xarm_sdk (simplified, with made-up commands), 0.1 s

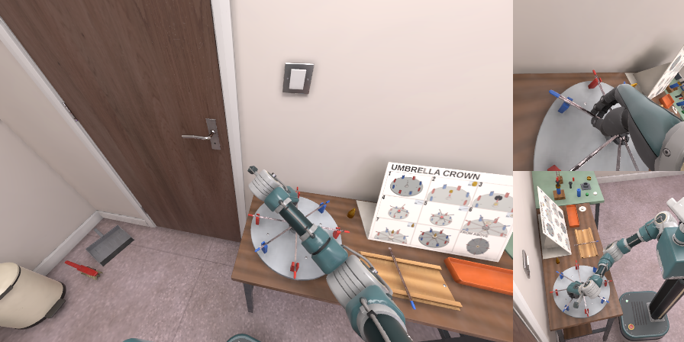R 560 75 73, 1 1 -100, 78 -63 0, 0, tips 15 39 124, 23 53 126, 6 55 125, -10 42 56, -22 41 51. Base. Camera 132 28 638, 70 26 -67, 34 -94 0
arm.set_servo_cartesian([559.8, 75.0, 72.7, 179.8, -0.7, 51.1])
arm.set_gripper_position(0)
arm.move_thumb(14.9, 39.0, 123.9)
arm.move_index(23.3, 53.3, 125.6)
arm.move_middle(5.8, 54.6, 124.9)
arm.move_ring(-9.8, 41.9, 56.1)
arm.move_little(-21.8, 41.2, 51.3)
base.move(0.0, 0.0, 0.0)

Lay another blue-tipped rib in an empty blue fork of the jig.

arm.set_servo_cartesian([561.1, 73.6, 68.2, 179.9, -0.7, 51.1])
arm.move_thumb(17.0, 55.4, 117.3)
arm.move_index(21.3, 43.9, 121.7)
arm.move_middle(5.4, 46.8, 121.1)
arm.move_ring(-9.9, 42.0, 55.8)
arm.move_little(-21.1, 40.4, 52.1)
base.move(0.0, -0.2, 0.0)
